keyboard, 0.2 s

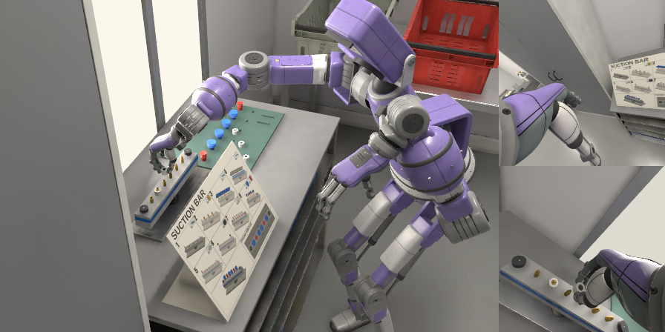R -263 1104 1390, 1 100 0, -94 0 35, 12, tips 15 33 124, 24 62 125, 6 59 125, -10 43 56. L 200 812 913, 0 100 0, 93 0 36, 96, tips 15 12 123, 21 -106 124, 4 -106 125, -13 -107 122. Base. Camera 2033, 0 62 79, 100 0 0

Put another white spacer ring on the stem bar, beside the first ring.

R> a2 f9 s5 x12
